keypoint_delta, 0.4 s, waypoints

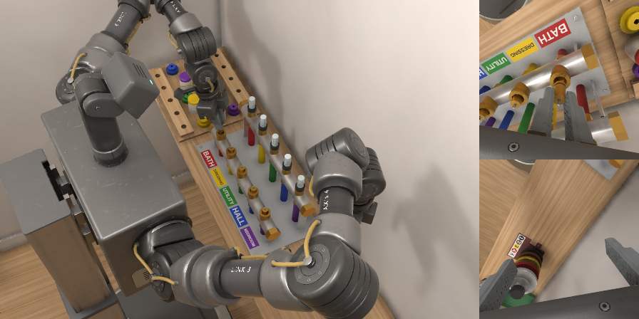R 206 1034 565, 0 100 0, 34 0 94, 110. L -70 1268 1049, 20 98 -7, 27 1 96, 14. Base. Camera 1422, -1 81 59, 100 1 0

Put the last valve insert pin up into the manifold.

R500500499 L500504497499500496503500510 B500500500
